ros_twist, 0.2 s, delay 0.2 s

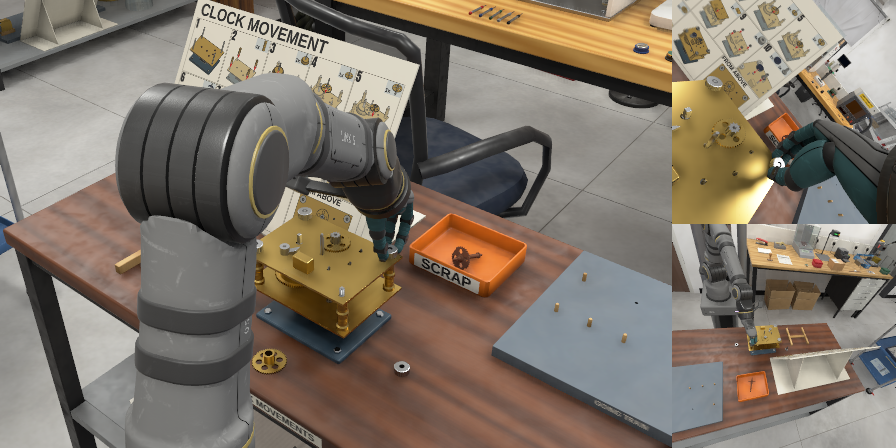R 502 153 119, -1 1 -100, 99 15 -1, 10, tips 14 29 104, 21 51 105, 6 53 106. Base. Camera -143 -296 702, 63 52 -57, 63 -78 -1

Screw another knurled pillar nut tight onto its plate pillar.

twist: {linear: {x: 0.002, y: -0.001, z: 0.000}, angular: {x: 0.01, y: -0.01, z: -1.90}}
gripper: {position: 0.000}
thumb: {thumb_x: 0.000, thumb_y: 0.000, thumb_z: 0.000}
index: {index_x: 0.000, index_y: 0.000, index_z: 0.000}
middle: {middle_x: 0.000, middle_y: 0.000, middle_z: 0.000}
cmd_vel: {linear: {x: 0.000, y: 0.000}, angular: {z: 0.00}}
